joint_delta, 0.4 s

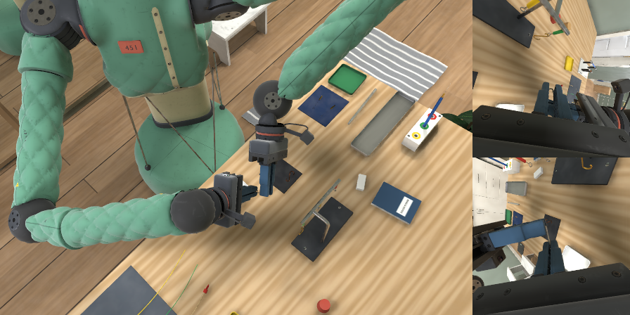R joints 67 15 -60 101 -77 82 19, 637 211 122, -40 61 -69, 73 -24 -64, 2. L joints -33 124 29 141 -137 42 -25, 651 245 142, 74 -23 -64, 45 -54 71, 10. Torso joints 459. Camera 1023 169 974, -49 2 -87, 17 98 -7

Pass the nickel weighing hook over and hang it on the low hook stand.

R500500500501500500501502 L500502500500498502499516
